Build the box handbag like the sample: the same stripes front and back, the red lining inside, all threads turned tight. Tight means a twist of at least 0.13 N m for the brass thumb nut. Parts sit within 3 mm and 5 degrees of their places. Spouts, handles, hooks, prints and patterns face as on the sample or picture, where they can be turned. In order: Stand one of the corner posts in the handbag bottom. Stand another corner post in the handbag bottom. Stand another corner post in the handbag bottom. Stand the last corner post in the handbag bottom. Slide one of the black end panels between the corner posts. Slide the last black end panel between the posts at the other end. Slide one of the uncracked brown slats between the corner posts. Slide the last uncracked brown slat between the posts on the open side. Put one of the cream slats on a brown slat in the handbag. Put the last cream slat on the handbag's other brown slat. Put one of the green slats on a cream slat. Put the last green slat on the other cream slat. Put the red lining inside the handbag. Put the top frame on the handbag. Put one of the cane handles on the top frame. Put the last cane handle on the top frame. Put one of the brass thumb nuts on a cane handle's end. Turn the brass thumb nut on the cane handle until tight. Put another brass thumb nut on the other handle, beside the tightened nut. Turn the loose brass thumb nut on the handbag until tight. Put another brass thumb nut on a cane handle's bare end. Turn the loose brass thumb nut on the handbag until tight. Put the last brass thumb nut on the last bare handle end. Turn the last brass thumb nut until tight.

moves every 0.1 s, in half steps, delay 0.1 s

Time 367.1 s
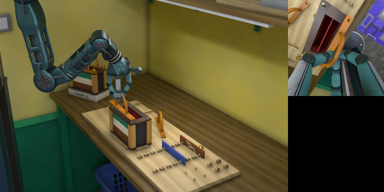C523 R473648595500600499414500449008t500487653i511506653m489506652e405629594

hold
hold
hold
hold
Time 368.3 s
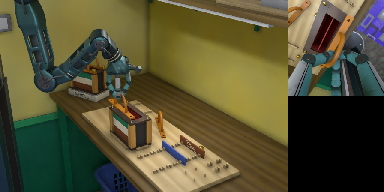C523 R473647595500600499414500449008t500487653i511506653m489506652e405629594

R501506498
hold
hold
hold
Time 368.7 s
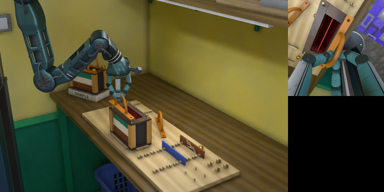C523 R473648595500600499414500449008t500487653i511506653m489506652e405629594

hold
R500498500
R500496500
R500494500
hold
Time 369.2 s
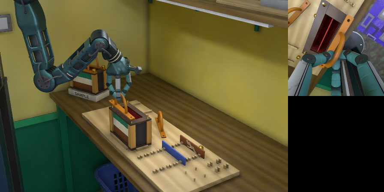C523 R473647595500600499414500449008t500487653i511506653m489506652e405629594

hold
R500502500
R498504500
R498506500502500500500
hold
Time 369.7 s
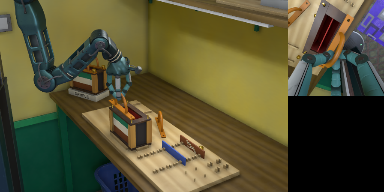C523 R473648595500600499414500449008t500487653i511506653m489506652e404629594

hold
hold
R500496500
R500494500
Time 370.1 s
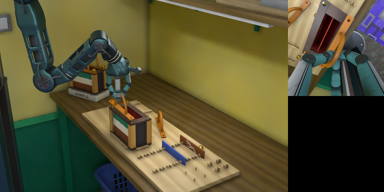C523 R473648595500600500414500449008t500487653i511506653m489506652e404629594

R500492500
R500494500
R500498500
R500504500498500500500
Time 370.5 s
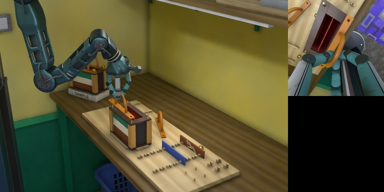C523 R473647595500600500414500449008t500487653i511506653m489506652e405629594

R500506500
R500506500
hold
hold
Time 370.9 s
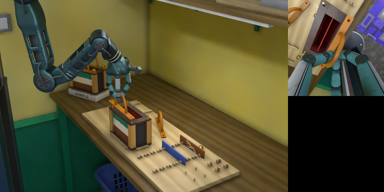C523 R473648595500600499414500449008t500487653i511506653m489506652e404629594

hold
hold
R500498500
R500496500
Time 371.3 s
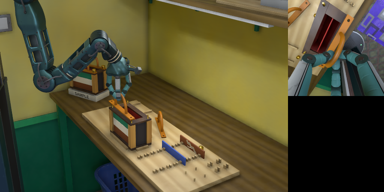C523 R473648595500600499414500449008t500487653i511506653m489506652e404629594

R502494500
hold
R500500500
hold
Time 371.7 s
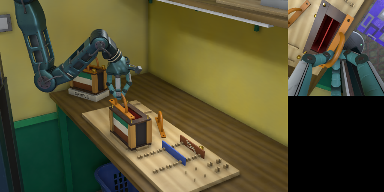C523 R473647595500600499414500449008t500487653i511506653m489506652e405629594

R498504500
R500506500
R500504500
hold
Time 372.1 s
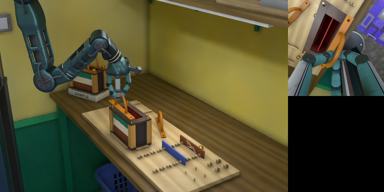C523 R473648595500600499414500449008t500487653i511506653m489506652e404629594

hold
hold
hold
hold
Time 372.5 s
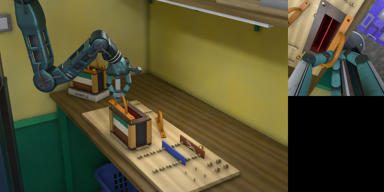C523 R473648595500600499414500449008t500487653i511506653m489506652e404629594

hold
R501502498
R501504498
R502506500
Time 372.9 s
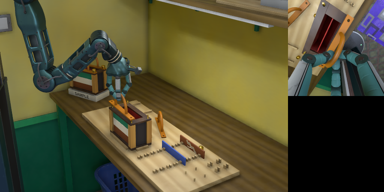C523 R473648595500600499414500449008t500487653i511506653m489506652e404629594

R500510500
R500512500
R500510500
R500510500
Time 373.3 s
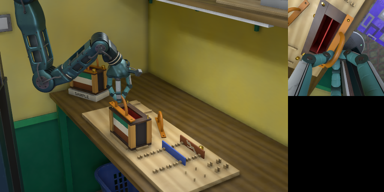C523 R473650595500600499414500449008t500487653i511506653m489506652e403629594

R498508500
hold
R500500500
hold
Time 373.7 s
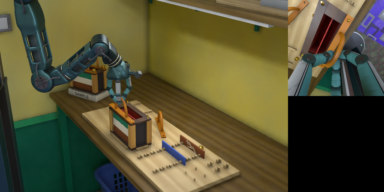C523 R473652595500600499414500449008t500487653i511506653m489506652e402629595

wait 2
R500502502
R500506502
R501506504502498500500t500499500i501500500m499501501
R503506503t500494500i506503500m494503501
R503504503t500491500i508505500m492505500
